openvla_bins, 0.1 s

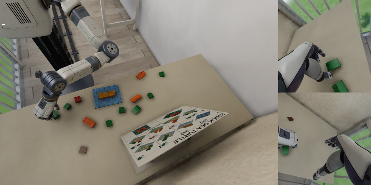R -556 22 480, -11 46 88, 28 86 -42, 96, tips 15 -12 123, 21 106 124, 4 106 125, -13 107 122, -28 104 102. L -446 105 671, -11 46 88, 64 -65 42, 36, tips 15 -12 125, 15 -82 126, 6 -44 74, -10 -40 66, -21 -39 60. Base. Camera 738, 11 -46 -88

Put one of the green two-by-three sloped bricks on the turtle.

128 128 128 128 128 128 255 128 128 128 128 128 128 128 128 128 128 128 128 128 128 128 128 128 128 128 128 128 92 128 126 128 128 130 128 128 128 128 128 128 128 128 128 128 128 128 128
